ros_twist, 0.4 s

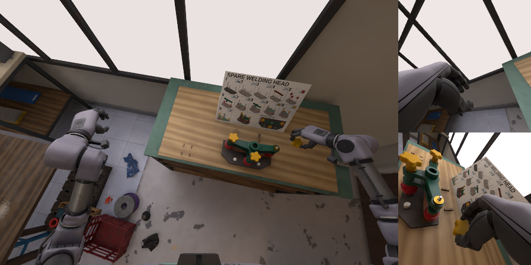R 435 -476 169, 1 1 -100, 78 62 1, 34, tips 15 21 124, 22 69 125, 5 71 126, -12 43 55, -28 40 51. L 469 380 312, 34 7 -94, -92 -19 -34, 27, tips 15 -26 125, 22 -68 126, 5 -67 125, -11 -40 66, -27 -38 59. Base. Head 0 69. Camera 216 0 854, 36 0 -93, 0 -100 0

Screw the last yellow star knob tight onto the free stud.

right_twist: {linear: {x: -0.020, y: 0.077, z: 0.044}, angular: {x: 0.00, y: -0.02, z: 0.73}}
right_gripper: {position: 0.019}
right_thumb: {thumb_x: -0.002, thumb_y: -0.012, thumb_z: 0.005}
right_index: {index_x: 0.000, index_y: 0.005, index_z: 0.002}
right_middle: {middle_x: 0.000, middle_y: 0.005, middle_z: 0.003}
right_ring: {ring_x: 0.000, ring_y: 0.000, ring_z: 0.000}
right_little: {little_x: 0.000, little_y: 0.000, little_z: 0.000}
left_twist: {linear: {x: 0.000, y: 0.000, z: 0.000}, angular: {x: 0.00, y: 0.00, z: 0.00}}
left_gripper: {position: 0.027}
left_thumb: {thumb_x: 0.000, thumb_y: 0.000, thumb_z: 0.000}
left_index: {index_x: 0.000, index_y: 0.000, index_z: 0.000}
left_middle: {middle_x: 0.000, middle_y: 0.000, middle_z: 0.000}
left_ring: {ring_x: 0.000, ring_y: 0.000, ring_z: 0.000}
left_little: {little_x: 0.000, little_y: 0.000, little_z: 0.000}
cmd_vel: {linear: {x: 0.000, y: 0.000}, angular: {z: 0.000}}
head: {pan: 0.00, tilt: 0.00}
